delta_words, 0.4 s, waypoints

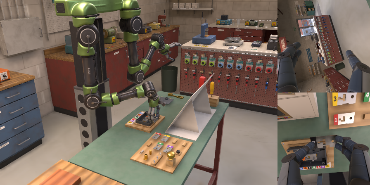R 85 796 1508, 1 100 -2, -51 -1 -86, 54, tips 0 -33 145, 12 38 146, -12 38 146. L 291 493 2072, 82 32 47, -38 92 4, 120, tips 0 69 145, 12 -68 147, -12 -68 147. Base. Camera 1760, -1 38 93, 100 3 0

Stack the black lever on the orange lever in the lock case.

R left 42 down 3 away 106 tipaway 1 tipleft 1 close 15t500514496i500488498m500489498 L right 0i500500500m500500500 B500500500
